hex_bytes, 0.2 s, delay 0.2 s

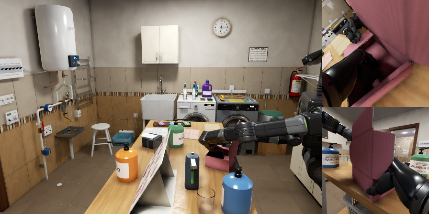R 474 605 1330, -43 54 -73, -76 -65 -3, 78, tips 15 0 125, 21 93 125, 4 93 126, -13 96 121, -26 93 108. L 366 661 1254, 12 99 -5, -67 4 -74, 16, tips 16 -35 122, 21 -67 125, 4 -65 123, -12 -67 121, -28 -72 109. Base. Camera 1537, 0 23 97, 100 1 0

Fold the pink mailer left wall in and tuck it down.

7B77EB7F79157686CD30B8008008008008008008008008007FF7F07F97F480D801800800800800800800B0F800800800800800800800800800800800800800800800800800800
